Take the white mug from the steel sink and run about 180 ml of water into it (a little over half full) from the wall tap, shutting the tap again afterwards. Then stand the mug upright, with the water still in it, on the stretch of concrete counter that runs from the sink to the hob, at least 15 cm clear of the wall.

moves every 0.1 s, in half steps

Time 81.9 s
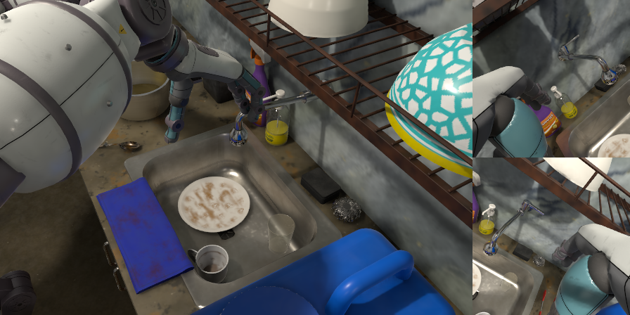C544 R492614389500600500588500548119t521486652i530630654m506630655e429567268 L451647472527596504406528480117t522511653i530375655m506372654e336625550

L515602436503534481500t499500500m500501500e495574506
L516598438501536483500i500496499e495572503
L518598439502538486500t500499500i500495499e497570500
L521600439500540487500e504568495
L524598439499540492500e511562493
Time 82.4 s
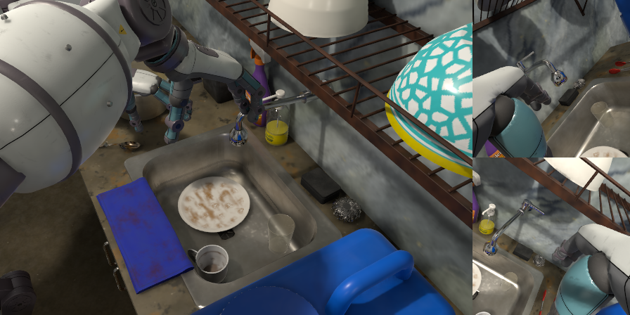C544 R492614389500600500588500548119t521486652i530630654m506630655e429567268 L456671455539592495409540511117t521510653i530373654m506373654e337642550

L528596440498540496500e521554491
L532592438498540499500t500499500i500501500m500501500e534544487
L535592435500540503500e552532482
L539588433500538506500t500499501i500501500m500502500e566518478
L543584431501538508500m500501500
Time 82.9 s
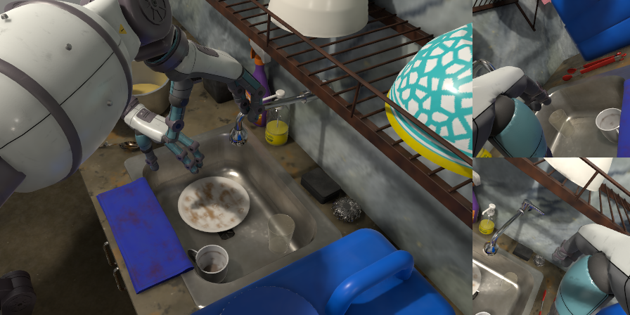C544 R492614389500600500588500548119t521486652i530630654m506630655e429567268 L464694439533593483417538541115t521510653i530374655m506374654e347651547

L545582428500538513500i500501500m500501500
L551578425501536517500
L553574422502534520500
L555570421503532521500
L555566421505528522500
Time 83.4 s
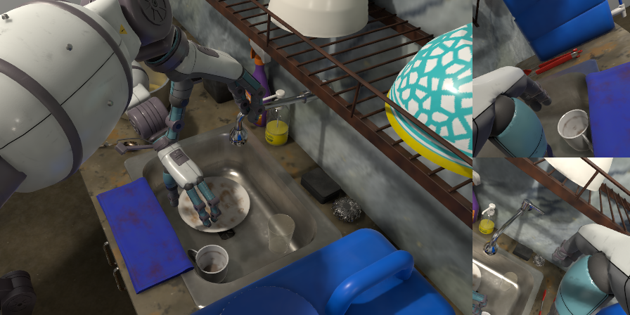C544 R492614389500600500588500548119t521486652i530630654m506630655e429567268 L475713419512597477428524566114t521509653i530375655m506375654e374646535

L555562421505526522500t500499500m500501500
L555558421505526525500t500499500
L548550428505522522500t500498500i500502500e590540414
L539536442504516517500t500499500i500501500m500501500e568532427
L521522466502510510500e539520454
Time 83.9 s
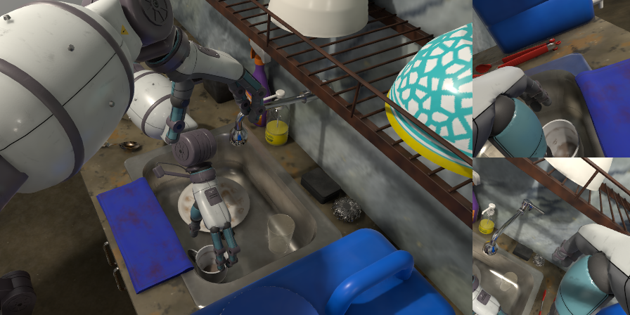C544 R492614389500600500588500548119t521486652i530630654m506630655e429567268 L486726402489598481439509579111t522507653i530377655m506376654e399652514

L509508487t500501500
hold
hold
L500500500
L501504498
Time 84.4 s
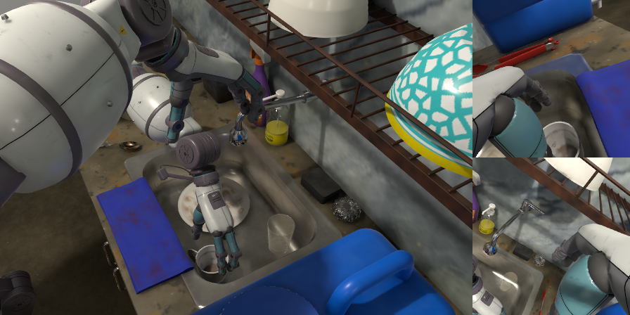C544 R492614389500600500588500548119t521486652i530630654m506630655e429567268 L487726401488597481440508580112t521508653i530377655m506376654e401653512

L503514497
L504528498
L503540500
L503546500t500498500i500502500m500502500
L500544500t500495500i500506500m500506500e501522493
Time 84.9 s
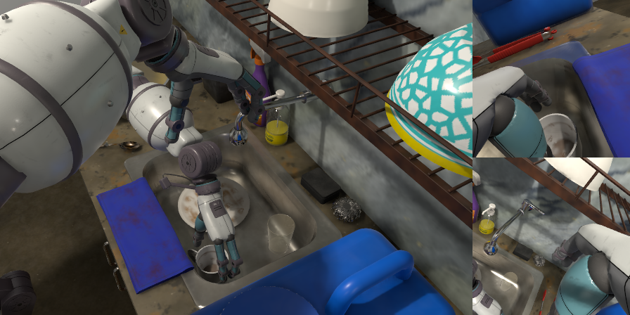C544 R492614389500600500588500548119t521486652i530630654m506630655e429567268 L487735400488597481440508580109t522507653i530378655m506377654e401658510

L500536500t500492500i500509500m500509500e502514494
L502526501t500490500i500510500m500511500
L500522500t500489500i500510500m500511500
L502512501t500489500i500511500m500511500
Lt500489500i500511500m500511500
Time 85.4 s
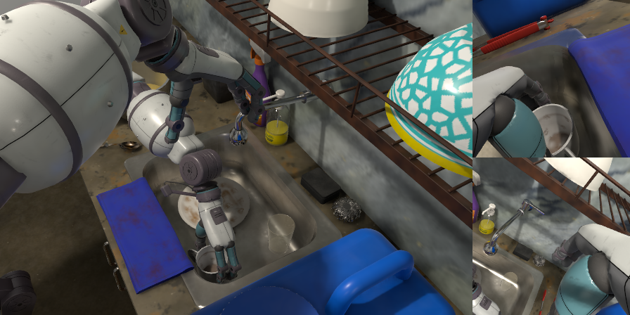C544 R492614389500600500588500548119t521486652i530630654m506630655e429567268 L487740401488597481440508580078t522492653i530394655m506393654e401662509

L500500500t500502500i500505500m500505500
Lt500501500i500501500m500499500
L500502500t500491500i500505500m500501500
Lt501479499i500510499m500505499
Lt501474498i500515499m500508499
Lt501477498
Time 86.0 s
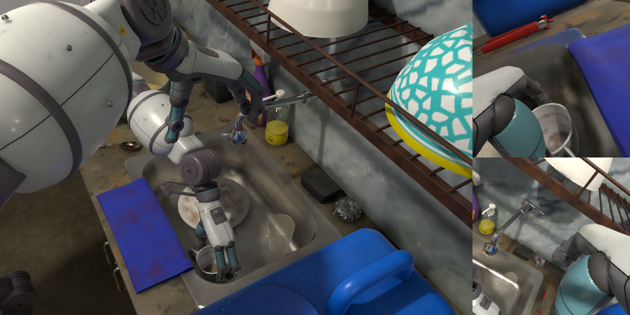C544 R492614389500600500588500548119t521486652i530630654m506630655e429567268 L487740401488597481440508580074t522490653i530396654m506396654e401662509

Lt501475498i500518499m500510499
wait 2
R505508507503500497500t500503501i500497501m500496500 L500490506499494502500
R514520517505500494500t500505501m500498500 L504474514497488503500
R528538532509500487500t500515504i500491503m500495501 L511452528496480505500
R542552546513500479500t500501500i500499500m500498500 L514436539495472506500e483442533
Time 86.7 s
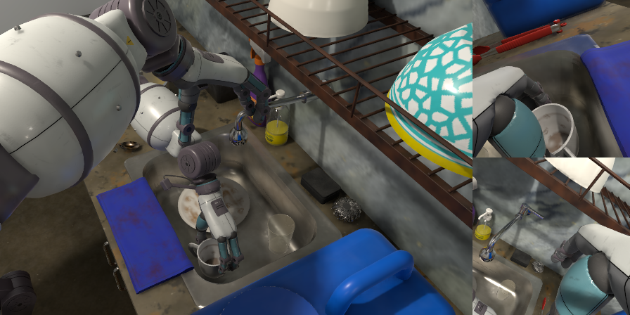C544 R496619394506600505588492548110t521495654i530624655m506626655e430567269 L489734404488597478432508573073t521490653i530397655m506397654e400658512

R553562558516500475500t500501500i500497500m500495500 L517432548495466506500e480432536
R560560565519498472500t500499499i500499499 L520434554495464506500e477434536
R564558570522496471500t500506500i500494500m500493500 L520446557494464508500e473448535
R567550573522494471500t500509500i500492500m500492500 L523450562494464508500e474450530
R570542575520494470500i500490500m500490500 L524456565494464508500e472452529
